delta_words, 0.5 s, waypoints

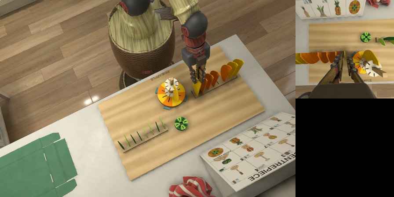R 133 869 394, 13 97 -23, -90 2 -44, 13. Camera 1028, -8 94 34, 100 8 0

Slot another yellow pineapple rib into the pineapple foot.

R left 1 down 9 away 1 tipaway 0
